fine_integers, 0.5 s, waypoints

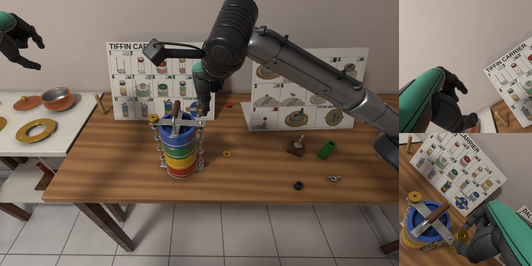R 473 -7 263, 0 -1 -100, 98 19 0, 12, tips 15 28 124, 15 64 125, 6 45 63, -10 43 56, -22 42 51. L 557 383 350, 53 0 -85, -85 0 -53, 25, tips 15 -19 124, 15 -75 126, 6 -43 74, -10 -40 66, -22 -39 60. Base. Head 0 42. Camera 112 1 542, 70 0 -72, 0 -100 0
47335,-676,26301,19936,24259,-92,1180,1497,2784,12413,1510,6411,12500,646,4515,6302,-1007,4333,5581,-2198,4222,5094,55721,38336,34994,-19122,19030,-5443,2488,1531,-1915,12411,1498,-7468,12555,629,-4338,7428,-1022,-4007,6565,-2161,-3916,5953,0,0,0,-5,7343

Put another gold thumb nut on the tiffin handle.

47421,-208,25414,19948,24282,-69,0,1535,3674,12213,1616,5649,12289,641,4472,6306,-1036,4274,5598,-2160,4226,5107,55711,38264,35038,-19112,19031,-5445,2523,1552,-1882,12407,1496,-7449,12551,627,-4342,7412,-1031,-4037,6560,-2108,-3914,5918,-17,-8,-1,-2,7340
